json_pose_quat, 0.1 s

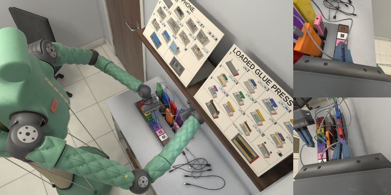R 836 89 196, -29 64 -71, 91 42 0, 6. L 672 74 137, 31 -68 -67, -93 -38 -5, 7. Base. Camera 577 -700 1625, 3 54 -84, 100 -9 -3
{"right": {"position": [0.836, 0.089, 0.196], "rotation": [0.322, -0.499, -0.777, -0.207], "gripper": 0.006}, "left": {"position": [0.672, 0.074, 0.137], "rotation": [0.209, 0.751, -0.518, 0.351], "gripper": 0.007}, "base": [0.000, 0.000, 0.000]}

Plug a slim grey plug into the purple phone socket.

{"right": {"gripper": 0.000}, "left": {"position": [0.673, 0.075, 0.094], "rotation": [0.207, 0.775, -0.504, 0.321], "gripper": 0.000}}
